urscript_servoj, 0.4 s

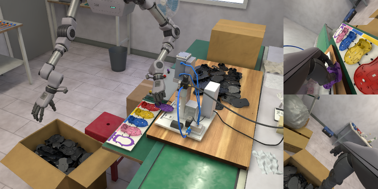R joints 42 -10 24 147 34 -150, 641 -76 51, -1 -11 -99, 100 -9 0, 96, tips 15 -12 123, 26 105 124, 5 106 125, -16 106 122, -40 102 103. L joints -38 29 100 -28 -33 47, 276 484 91, 3 37 -93, -99 -14 -9, 4, tips 14 -33 124, 22 -60 125, 5 -44 66, -12 -41 59, -27 -39 54. Torso joints 580. Base. Camera 1493 930 963, -77 -36 -53, -44 90 2
servoj([0.7342, -0.1692, 0.4171, 2.5656, 0.5894, -2.6216]) # right
rq_move(0) # right
set_thumb([0.015, -0.012, 0.123]) # right
set_index([0.026, 0.105, 0.124]) # right
set_middle([0.005, 0.106, 0.125]) # right
set_ring([-0.016, 0.106, 0.122]) # right
set_little([-0.040, 0.102, 0.103]) # right
servoj([-0.6631, 0.5030, 1.7508, -0.4914, -0.5747, 0.8128]) # left
rq_move(245) # left
set_thumb([0.014, -0.033, 0.124]) # left
set_index([0.022, -0.060, 0.125]) # left
set_middle([0.005, -0.044, 0.066]) # left
set_ring([-0.012, -0.041, 0.059]) # left
set_little([-0.027, -0.039, 0.054]) # left
set_torso([0.580])
set_base([0.000, 0.000, 0.0000])

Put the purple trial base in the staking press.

servoj([0.7330, -0.1689, 0.4195, 2.5665, 0.5909, -2.6233]) # right
servoj([-0.6536, 0.5813, 1.6669, -0.4858, -0.5127, 0.8954]) # left
rq_move(255) # left
set_thumb([0.017, -0.038, 0.123]) # left
set_index([0.022, -0.054, 0.124]) # left
set_middle([0.005, -0.044, 0.065]) # left
set_ring([-0.012, -0.041, 0.058]) # left
set_little([-0.027, -0.039, 0.053]) # left
